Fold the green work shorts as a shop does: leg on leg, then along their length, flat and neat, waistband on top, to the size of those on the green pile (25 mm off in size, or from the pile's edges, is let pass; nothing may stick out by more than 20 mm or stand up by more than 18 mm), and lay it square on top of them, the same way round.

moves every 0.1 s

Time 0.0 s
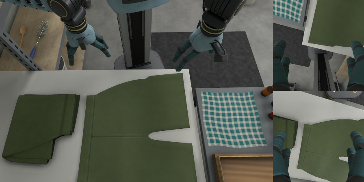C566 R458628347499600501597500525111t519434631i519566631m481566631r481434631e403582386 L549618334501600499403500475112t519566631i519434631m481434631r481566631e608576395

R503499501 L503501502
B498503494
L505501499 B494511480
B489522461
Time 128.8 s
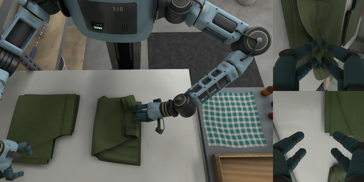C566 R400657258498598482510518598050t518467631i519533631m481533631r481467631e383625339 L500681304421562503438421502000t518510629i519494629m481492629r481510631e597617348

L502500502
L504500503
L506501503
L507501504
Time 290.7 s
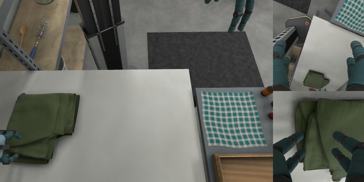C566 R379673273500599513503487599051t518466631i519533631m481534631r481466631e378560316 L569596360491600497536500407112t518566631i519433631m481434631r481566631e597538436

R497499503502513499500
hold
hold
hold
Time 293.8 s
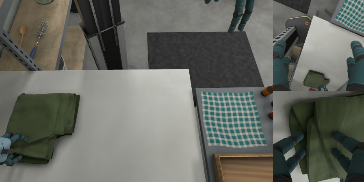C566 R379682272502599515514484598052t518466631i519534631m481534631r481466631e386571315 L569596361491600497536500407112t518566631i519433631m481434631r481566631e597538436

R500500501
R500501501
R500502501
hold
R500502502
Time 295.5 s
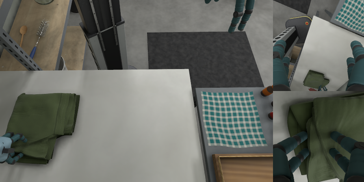C566 R379683273502599515514485598038t518474631i519529631m481529631r481475631e386571315 L569596361491600497536500407112t518566631i519433631m481434631r481566631e597538436

R500501503t500505500m500495500r500505500
R500501503t500505500i500495500m500495500r500505500
R500502503t500505500i500495500m500495500r500505500
R500502503t500505500i500495500m500494500r500505500
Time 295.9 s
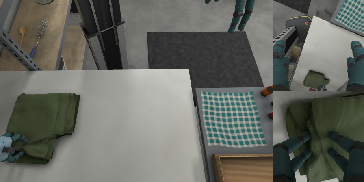C566 R379683274502599515514484598030t518480631i519526631m481526631r481479631e385571315 L569596361491600497536500407112t518566631i519433631m481434631r481566631e597538436

Rt500505500i500499500r500505500
R500502503t500505500m500494500r500505500
R500502503t500505500m500493499r500506500
R500502504t500505500r500506499
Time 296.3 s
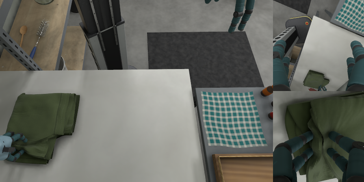C566 R379683274502599515514484598025t518484631i519526631m481524632r481482632e385571315 L570596361491600497536500407112t518566631i519433631m481434631r481566631e597538436

Rt500506500m500498499r500507499
R500502504t500506499r500507499
R500502505
Rt500501500m500499500r500506500
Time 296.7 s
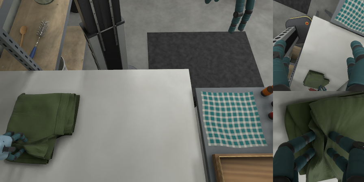C566 R379682274502599515514485598021t518489631i519526631m481524631r481486632e384570315 L569596360491600497536500407112t518566631i519433631m481434631r481566631e597538436

Rr500506500
Rr500507499
Rt500510496i500486496m500486496r500515493
Rt500521489i500469487m500469486r500529482
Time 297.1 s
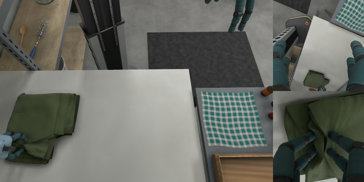C566 R379682275502599515514485598017t518490631i519524631m481523631r481491631e384570316 L569596361491600497536500407112t518566631i519433631m481434631r481566631e597538436

R500502503t500528482i500458476m500457475r500538470
Ri500462477m500461475
Ri500464478m500462476r500531475
hold
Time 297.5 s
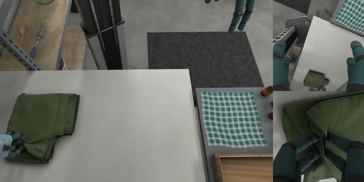C566 R379682275502599515514484598003t518497628i519517629m481517629r481498627e384570316 L570596361491600497536500407112t518566631i519433631m481434631r481566631e597538436

hold
hold
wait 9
R500500501
R500498500
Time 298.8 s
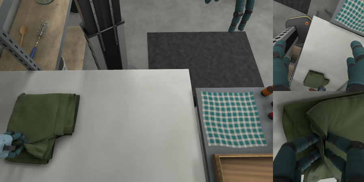C566 R379682275502599516514484598003t518497628i519517629m481517629r481498627e384570316 L570596361491600497536500407112t518566631i519433631m481434631r481566631e597538436

R500496500
R500495500
R499494500t500521486
R500493500
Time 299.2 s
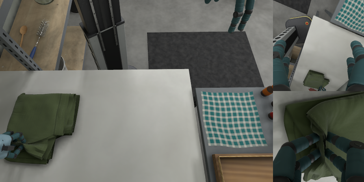C566 R379681275502599515514484598003t518497628i519517629m481517629r481498627e383568316 L569596360491600497536500407112t518566631i519433631m481434631r481566631e597538436

R499493499
R500493499
R500494498499500500500
R500495497
